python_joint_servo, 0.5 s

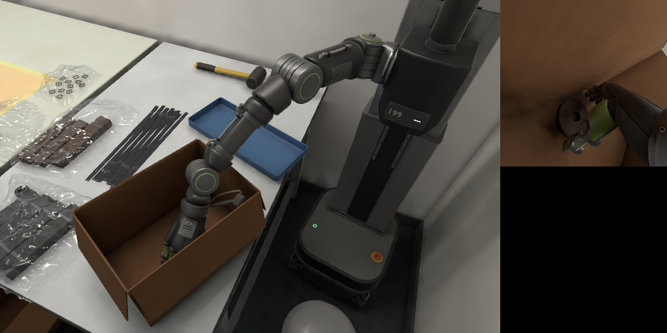R joints 105 21 -1 46 27 -28 -56, 659 -303 44, -1 -6 -100, 98 22 -2, 83, tips 16 -6 112, 25 103 108, 6 105 113, -12 105 108, -30 100 89. Torso joints 720. Camera 905 -10 797, -57 -33 -75, -52 85 2
arm.servo_j([1.826, 0.366, -0.013, 0.809, 0.469, -0.492, -0.977])
arm.gripper.move(0.083)
arm.move_thumb(0.016, -0.006, 0.112)
arm.move_index(0.025, 0.103, 0.108)
arm.move_middle(0.006, 0.105, 0.113)
arm.move_ring(-0.012, 0.105, 0.108)
arm.move_little(-0.030, 0.100, 0.089)
torso.move(0.720)

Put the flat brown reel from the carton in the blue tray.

arm.servo_j([1.748, 0.368, 0.021, 0.758, 0.477, -0.462, -0.998])
arm.gripper.move(0.073)
arm.move_thumb(0.016, 0.006, 0.113)
arm.move_index(0.025, 0.092, 0.112)
arm.move_middle(0.006, 0.094, 0.114)
arm.move_ring(-0.012, 0.093, 0.111)
arm.move_little(-0.029, 0.092, 0.094)
